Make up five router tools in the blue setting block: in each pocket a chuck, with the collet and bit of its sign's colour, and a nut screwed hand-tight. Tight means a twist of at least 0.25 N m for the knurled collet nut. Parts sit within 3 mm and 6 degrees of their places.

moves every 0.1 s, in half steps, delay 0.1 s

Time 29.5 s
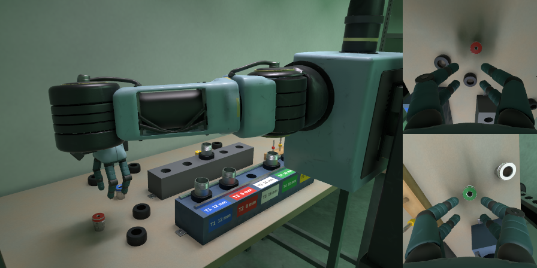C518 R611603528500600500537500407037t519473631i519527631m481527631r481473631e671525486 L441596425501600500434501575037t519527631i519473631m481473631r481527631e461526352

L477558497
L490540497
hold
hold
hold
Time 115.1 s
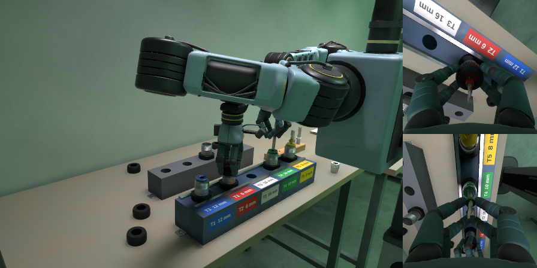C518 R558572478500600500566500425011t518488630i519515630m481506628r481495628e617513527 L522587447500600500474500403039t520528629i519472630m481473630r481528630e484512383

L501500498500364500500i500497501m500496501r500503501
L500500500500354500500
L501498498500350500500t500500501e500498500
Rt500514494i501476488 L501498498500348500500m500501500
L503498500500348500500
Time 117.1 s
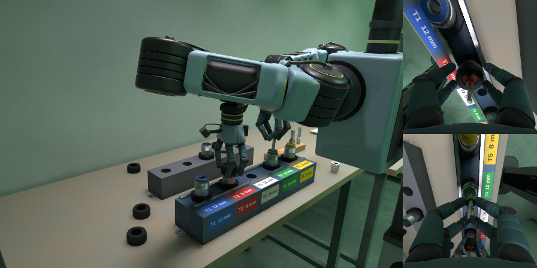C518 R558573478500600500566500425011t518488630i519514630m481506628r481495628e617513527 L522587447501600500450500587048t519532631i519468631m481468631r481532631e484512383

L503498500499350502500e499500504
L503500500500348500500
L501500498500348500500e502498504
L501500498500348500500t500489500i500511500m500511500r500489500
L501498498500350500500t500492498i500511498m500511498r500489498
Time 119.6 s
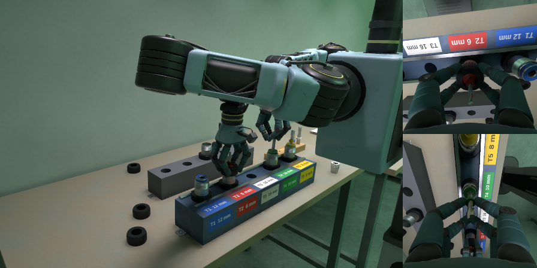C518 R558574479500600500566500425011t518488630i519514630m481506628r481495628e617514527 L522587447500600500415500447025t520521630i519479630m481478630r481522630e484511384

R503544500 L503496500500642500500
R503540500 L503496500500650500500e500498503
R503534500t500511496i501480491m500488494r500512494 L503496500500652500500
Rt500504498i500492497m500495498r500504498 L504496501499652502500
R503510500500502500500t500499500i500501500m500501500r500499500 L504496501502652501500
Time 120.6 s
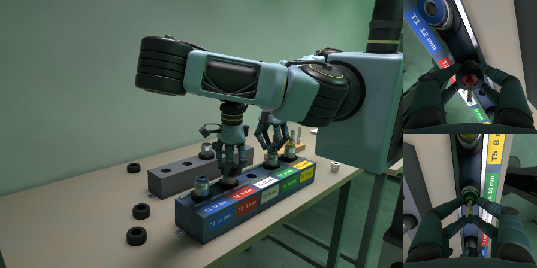C518 R558581479500600500566500425019t518483631i519518630m481510628r481492628e616518527 L522587447500600500483500598025t520520630i519479630m481478630r481522630e484512384

R503398500t500499500i500499500m500506502r500492502 L504496498502652501500e502500504
R512390507t500499500m500506502 L504496498502652501500
R523402513i500501501r500495502 L504496498502652501500
R529434518t500499500m500503501 L504496498500652500500e502494504
R529462518m500502501 L504496498500654500500
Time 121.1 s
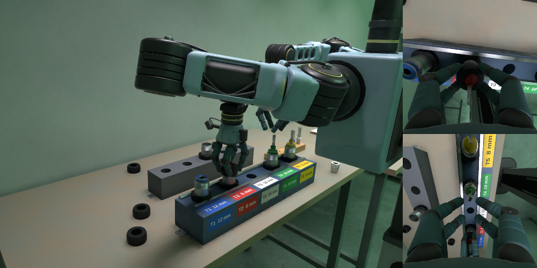C518 R560563481500600500566500425020t518482631i519518631m481517630r481483631e621508528 L522587447500600500580500559025t520520630i519479630m481478630r481522630e484512384

R521484515 L504498498500654500500
L504498498500650500500
L504496498500614500500
L504496498500570500500i501543472m501543472r501456472
Li501543473m501543472r501457472
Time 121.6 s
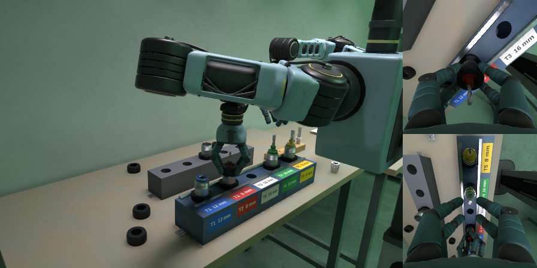C518 R562561483500600500566500425021t518481631i519519631m481518631r481482631e623508528 L522587447500600500598500482025t520520629i519479630m481478630r481522630e484512384

Lt497473487i501542473m501543472r501457472
Li501542473m501543472r501457472
Li501542473m501543472r501457472
R504500501t500499500i500501500m500501500r500498500 Lt499478490i501536480m501537480r501463480
R510500510 Lt499491497i501515495m501515495r501485495
R517500527r500499500 L504494498t500501500i500499500m500499500r500501500
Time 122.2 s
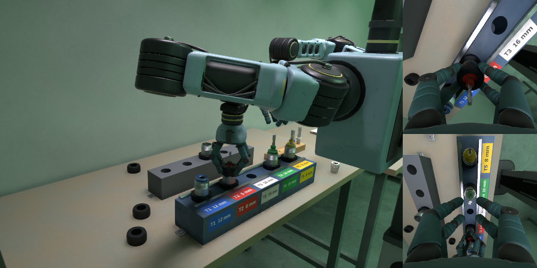C518 R562561483500600500566500425021t518481631i519519631m481518631r481482631e623508528 L522587447500600500597500474025t520520630i519479630m481478630r481522630e484512384

R530498558 Lt499503500i500497500m500497500r500503500
R543498590 L503492500t499505500i500496500m500496500r500505500
R554498614 L503486500t499509501i500492500m500493500r500508500
R561500625 L503476500t499510501i500492500m500493500r500508500
R561502630e607520502 L503458500t499507501i500494500r500505500
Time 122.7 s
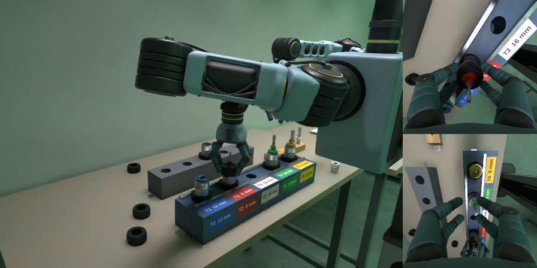C518 R567561494500600500566500425023t518481631i519520631m481519631r481480631e635511531 L522586447500600500596500473037t520526630i519473631m481472631r481528631e484512383

R563504632e602518496 L501438498t499502500i500498500m500498500
R561506633e591516490 L494412498500490500500t499500500e508466481
R563508632e581518489 L487396494500480500500e512462473
R563514632e571516486 L455400489500470500500t500496499i500507499m500507499r500493499
R563520632 L419420482500464500500t500499500i500501500m500501500r500499500
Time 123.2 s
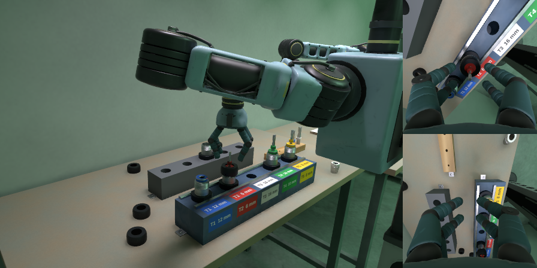C518 R579562520500600499566500425023t518481631i519520631m481519631r481480631e654515530 L521574447500600500597500477048t519532631i519468631m481468631r481532630e485507380

R561526630 L383450476498462499500t500494499i500509499m500509499r500491499
R558534628 L359476470498462499500t500501501i500498501m500498501r500502501
R556546624 L349496467497462500500
R554558620 L347512465499464502500
R552576607 L349524467499462502500
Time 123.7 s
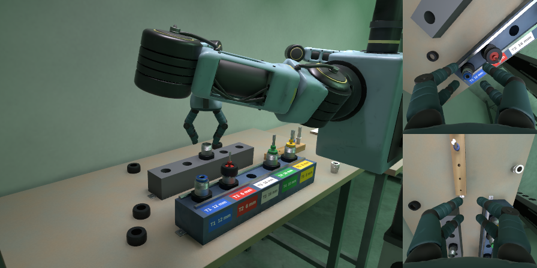C518 R590567545500600499566499425023t518481631i519520631m481519631r481480631e664518528 L501564443501600500600499500042t519530631i519471631m481471631r481529631e487510367

R545588594 L352538466499462502500m500499500e505520475
R534592569 L356554467499462502500
R523590545 L362570470499462504500
R514572524 L375592473499464504500
R507552511 L389608474499464504500
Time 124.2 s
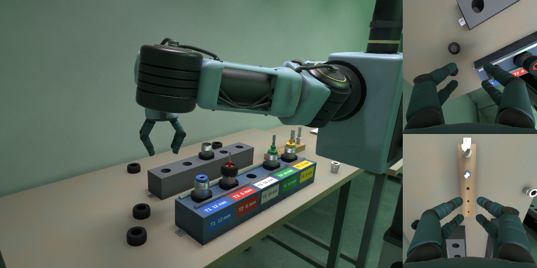C518 R598583562500600499566499425023t518481631i519520631m481519631r481480631e666523527 L473571438502600500597498525045t519531631i519469631m481469631r481531631e488514362

R505530504 L413626477500464503500
L433634481500462503500
L455630486500462503500e489524532
L472618490499462504500e489518535
L485592493499462504500e492516529
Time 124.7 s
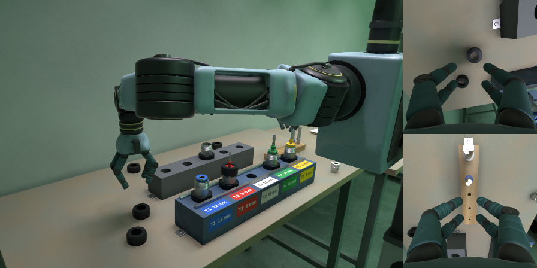C518 R598590563500600500566500425023t518481631i519520631m481519631r481480631e666525527 L456593434502600500588499548045t519531631i519469631m481469631r481531631e486519367

R501500498 L494566495500464503500
L498538496500472503500
L500520497
hold
hold
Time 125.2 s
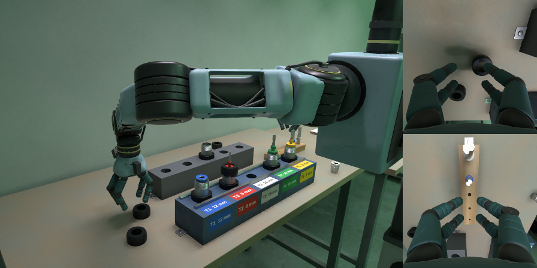C518 R598590563500600500566500425023t518481631i519520631m481519631r481480631e666525527 L454606434500600500575500566045t519531631i519469631m481469631r481531631e485521370

hold
hold
hold
hold
R500498497
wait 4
B500493500
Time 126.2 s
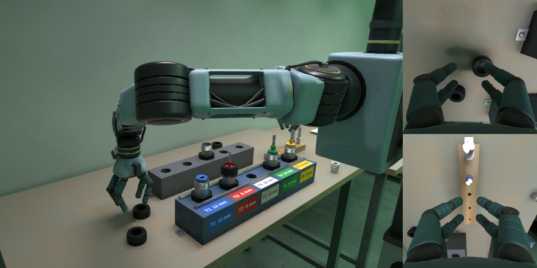C518 R598590563500600500566500425023t518481631i519520631m481519631r481480631e665525527 L454607434500600500575500566045t519531631i519469631m481469631r481531631e485521370

B501483500
L503498500 B501477500
B501482500
hold
hold
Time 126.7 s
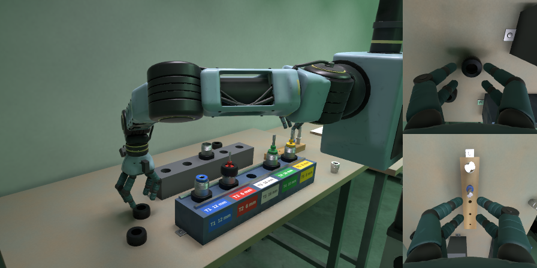C518 R604590569500600500566500425023t518481631i519520631m481519631r481480631e671525532 L459607439500600499575501566045t519531631i519469631m481469631r481531631e490521375

hold
hold
hold
hold
hold
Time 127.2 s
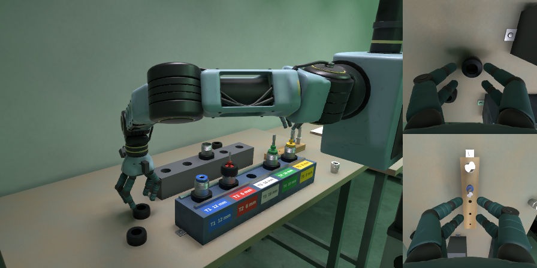C518 R603590568500600500566500425023t518481631i519520631m481519631r481480631e671525533 L458607438500600500575500566045t519531631i519469631m481469631r481531631e490522375

hold
hold
R498510496 L500512497
R499526494 L503526497
R501550496 L503542497
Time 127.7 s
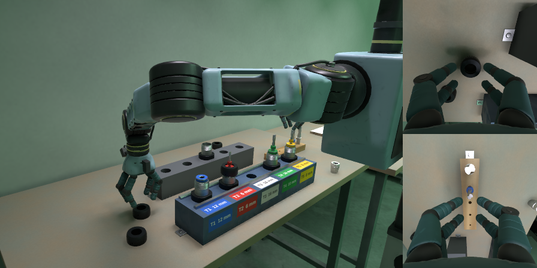C518 R603590568500600500566500425023t518481631i519520631m481519631r481480631e671525533 L459608438500600500575500566045t519531631i519469631m481469631r481531631e490522376

R500568497 L501552498t500494500i500505500m500506500r500494500
R501574498 L501548498t500490500m500510500r500490500
R501570498 L501538498t500495500i500506500m500505500r500495500
R503554497 L501522498503502500500t500495500i500506500m500506500
R503538497t500504500i500494500m500495500r500505500 Lt500499500i500502500m500502500r500499500
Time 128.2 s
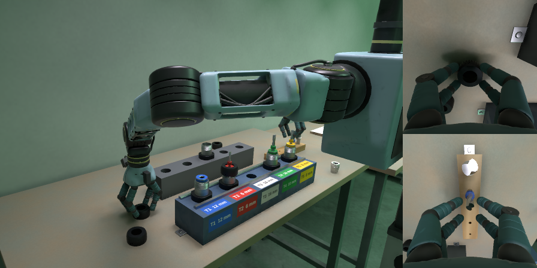C518 R603603568500600500566500425023t518481631i519520631m481519631r481480631e669529533 L459616439500600500575500566035t519524631i519474631m481475631r481525631e490525378

Lt500486495i500520493m500521493r500479493
R501510498502502501500t500504500m500495500r500505500 Lt500474489i500537482m500538481r500461481
Rt500504500i500495500m500495500r500505500 L501500498t500466482i500547470m500547469r500452469
Rt500503499i500493497m500495498r500505498 Lt499469484i500545472r500454471
Rt500509496i500484493m500487494r500513494 Lm500544472r500457473
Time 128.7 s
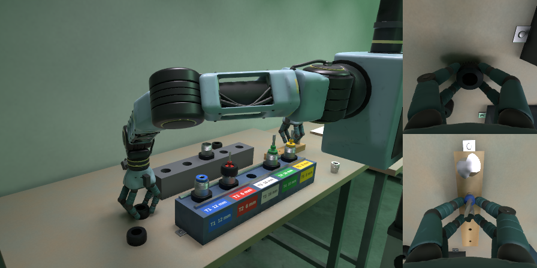C518 R603607568500600500566500424015t518484631i519516632m481514631r481486631e668530533 L459617438500600501576499565028t520521630i519477631m481478631r481522630e490525378

Rt500514494i500476488m500480490r500520490 Lt498472486i500543474m500542473r500458474
R501498498t500515493m500482490r500518490 Lm500542474r500459475
Rt500515493i500476488m500485492
Rt500515494r500514493 Lt498473487i500542475m500541474
hold
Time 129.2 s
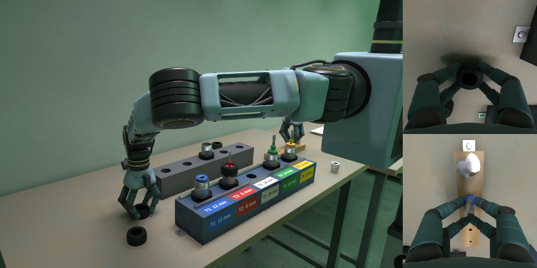C518 R603607568500600500565500424012t518485630i519514631m481505627r481494627e668530533 L459617438500600501576499565027t520520630i519477631m481479631r481521630e490525378

hold
R501478498 L501478498m500541475r500460476
R501454498 L501456498500498500500
R501414498 L504426498500486500500i501542475
R499382494 L508402496500472500500
R491362482e507462501 L515380491500460500500
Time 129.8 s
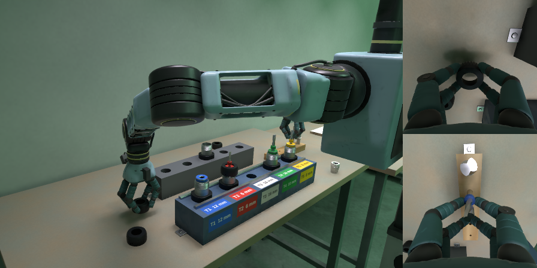C518 R603599568500600500565501424012t518485630i519514631m481505628r481494628e670528533 L459611438500600501574500568028t520520630i519477631m481479631r481521630e490523376

R481360464e499460502 L521366487500454500500e507478469
R463374438 L535360480498452499500e519470448
R449392414 L550364471498450499500
R434414394498500499500 L570376462500450500500
R429430382 L588392453498450499500
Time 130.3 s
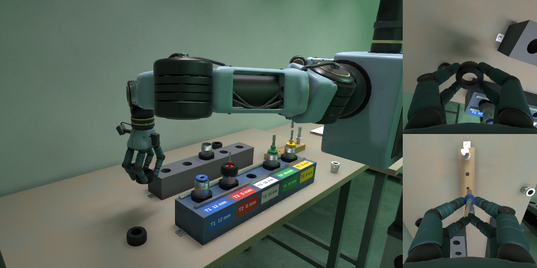C518 R597575559499600501565501424012t518485630i519514631m481505628r481494628e671522533 L464585435500600501550499587028t520520630i519477631m481479631r481521630e493518366

R425444374e443476516 L603414444498450499500
R422454371 L610434438498450499500
R419464369 L606458440498450499500i501542475m501541475r501460476
R420470367 L594474448498450499500i501542475m501541475r501460476
R420474367 L571488460498450499500i501542475m501541475r501460476
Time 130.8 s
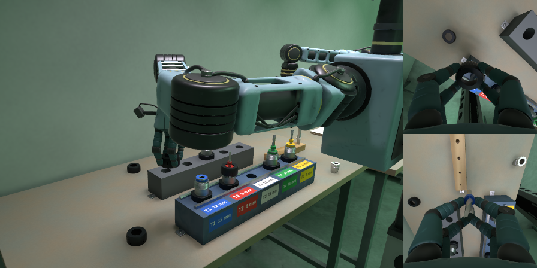C518 R582565535500600501565501424012t518485630i519514631m481505628r481494628e660518535 L483571425499600501519499598028t520520630i519477631m481479631r481521630e501523351

R419478366 L551494472498454499500t497474488i501542475m501541475r501460476
R419480366e383476497 L531498484498466499500i501542475m501541475r501460476
R417484365e381474490 L518498491i502542475m502541475r502460476
R420486364 Lt498473487i502542474m502542474r502459475
R420488364499498502500 Li502542474m502542474r502459475
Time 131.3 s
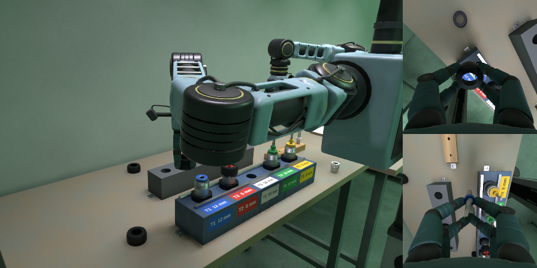C518 R566561510500600501565500424012t518485630i519514631m481505628r481494628e640514536 L491570421499600500494500600028t520521630i519477631m481478631r481521630e505526346

R420490364 Li502543475m502542474r502459475
R420492364 Li502543474m502542473r502459474
R418494363e373484437 Li502543474m502542473r502459474
R420496364e378486428 Li502543474m502542473r502459474
R420496364e382486416 Li502543474m502542473r502459474
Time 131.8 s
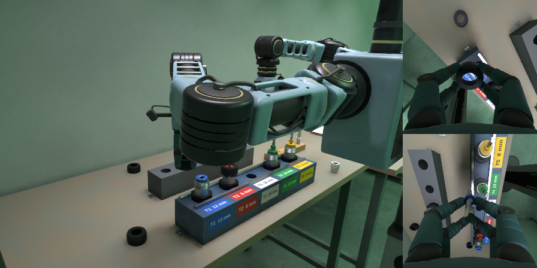C518 R549559482501600501566500425012t518485630i519514631m481505628r481494628e611509526 L491570421500600500494500600028t520521630i519477631m481479631r481521630e505526346

R423496370e390490410 Li502543474m502542473r502459474
R431498382e406496413 Li502543474m502542473r502459474
R442498398e424498419 Li502543474m502542473r502459474
R457500423e444496433 Li502543474m502542473r502459474
R472500446e462498451 Li502543474m502542473r502459474
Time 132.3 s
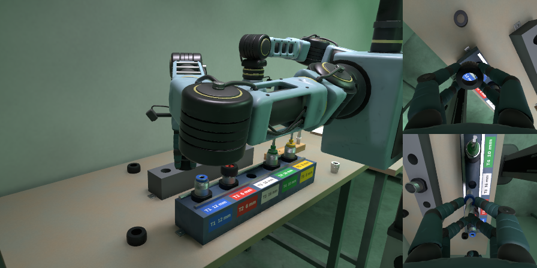C518 R536559462501600501566500425012t518485630i519514631m481505628r481494628e596508513 L491570420500600500494500600028t520521630i519477631m481479631r481521630e505525346

R484500469 Li502543474m502542473r502459474
Li502543474m502542473r502459474
Li502543474m502542473r502459474
Li502543474m502542473r502459474
Li502543474m502542473r502459474
Li502543474m502542473r502459474
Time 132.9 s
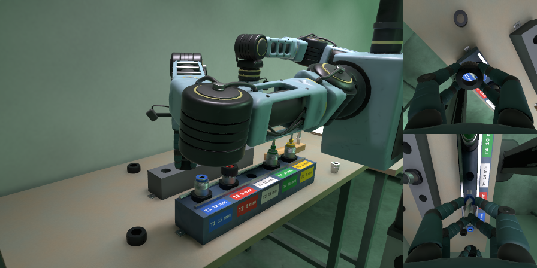C518 R533559457500600500566500425012t518485630i519514631m481505628r481494628e591508507 L491570421500600500494500600028t520521630i519477631m481479631r481521630e505526346

Li502543474m502542473r502459474
Li502543474m502542473r502459474
R504498501 Li502543474m502542473r502459474
R506498502 L504498501i502543474m502542473r502459474
Li502543474m502542473r502459474
Li502543474m502542473r502459474
Li502543474m502542473r502459474
Li503543474m502542473r503459474
Li503543474m503542473r503459474
Lt498473488i503543474m503542473r503459474
Li503543474m503542473r503459474 B500503500
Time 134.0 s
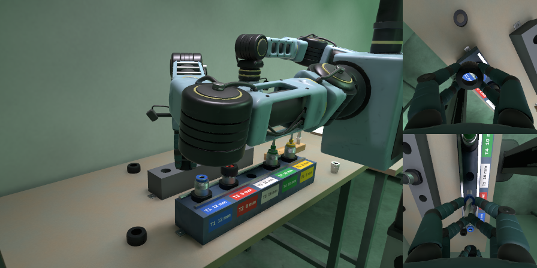C518 R533559457500600500566500425012t518485630i519514631m481505628r481494628e591508507 L491570421500600500494500600028t520521630i519477631m481479631r481521630e505526346

Li503543474m503542473r503459474 B500511500
Li503543474m503542473r503459474 B500524500
Li503542474m503542473r503459474 B500536500
Li503542475m503542474r503459475 B500546500
R496500492501500498500 Lt498474488i503542475m503542474r503459475 B501552500
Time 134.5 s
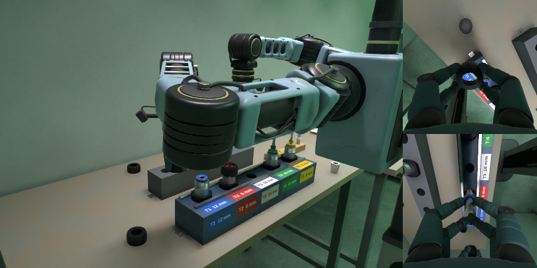C518 R526559451499600500566500425012t518485630i519514631m481505628r481494628e585508502 L484570414499600500494500600028t520521630i519477631m481479631r481521630e499526341

Li503542475m503541474r503459475 B501555499
Li503542475m503541474r503459475 B501554499
Li503542475m503541474r503459475 B500550500
Li503542475m503542474r503459475 B500543500
R506498502 Li503542474m503542473r503459474 B500533500
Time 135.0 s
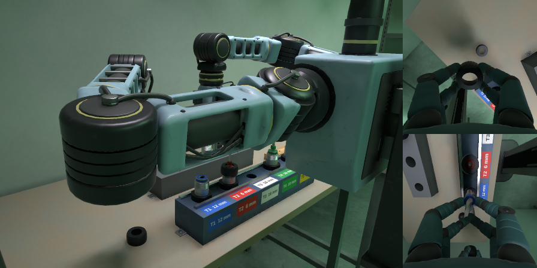C518 R503559431500600500566500425012t518485630i519514631m481505628r481494628e562508482 L461571395500600500494500600028t520521630i519477631m481479631r481521630e475526321

Li503542474m503542473r503459474 B500521500
Li503542474m503542473r503459474
Li503542474m503542473r503459474
Li503542474m503542473r503459474
Li503542474m503542473r503459474
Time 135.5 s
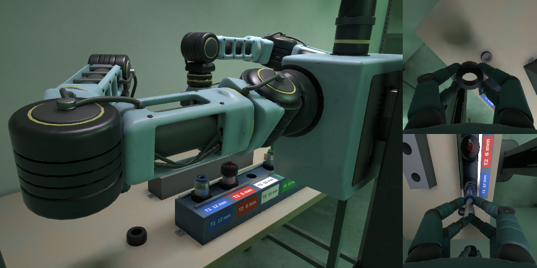C518 R500559428500600500566500425012t518485630i519514631m481505628r481494628e558508478 L458570392500600500494500600028t520521630i519477630m481479631r481521630e471525317

Li503542474m503542473r503459474
Li503542474m503542473r503459474
Lt497473488i503542474m503542473r503459474
Li503542474m503542473r503459474
Li503542474m503542473r503459474
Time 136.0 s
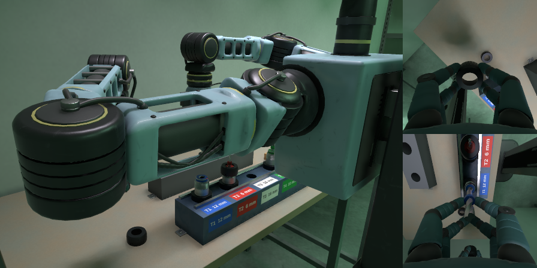C518 R499559428500600500566500425012t518485630i519514631m481505628r481494628e558508478 L458570391500600500494500600028t520521630i519477630m481478631r481521630e471526317

Li503542474m503542473r503459474
Li503542474m503542473r503459474
Li504542475m503542474r504459475
Li504542475m503542474r504459475
Lt498474489i504542475m504542474r504459475
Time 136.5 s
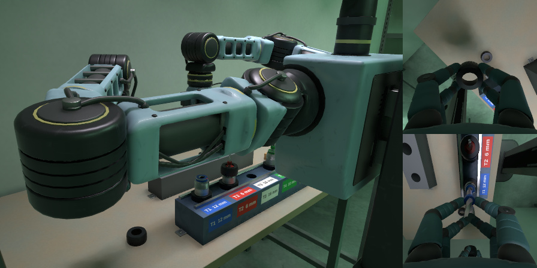C518 R499559428500600500566500425012t518485630i519514631m481505628r481494628e558508478 L458570392500600500494500600028t519521630i519477631m481478631r481521630e471526317

R504506501 Li504542475m504542474r504459475
R503520500 Li504542475m504541474r504460475
R504540498 Li504541475m504541474r504460475
R504556498 Li504541476m504541475r504460476
R504556498 Li504541476m504541475r504460476
R504548498 Li504541476m504541475r504460476
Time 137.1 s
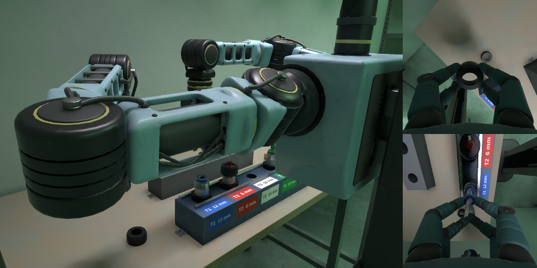C518 R499564428500600500566500425012t518485630i519514631m481505628r481494628e557510478 L458570392500600500494500600028t520521630i519477631m481479631r481522630e471526317

R504530498 Li504541476m504541475r504460476
Li504541476m504541475r504460476
Li504541476m504541475r504460476
Li504541476m504541475r504460476
Li504541476m504541475r504460476
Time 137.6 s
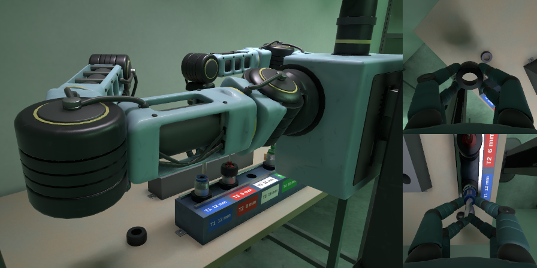C518 R500571427500600500566500425012t518485630i519514631m481505628r481494628e557514479 L458570392500600500494500600028t520521630i519477631m481479631r481522630e471526317

Li504541476m504541475r504460476
Lt498475489i504541476m504540475r504460476
R498500496 Li504541476m504540475r504460476
R493502489 Li504541476m504541475r504460476
R492504488 Lt498474489i504541476m504541475r504460476
R495506491 Li504541475m504541474r504460475
R498508496 Li504541475m504541474r504460475
R501512498 Li504541475m504541474r504460475
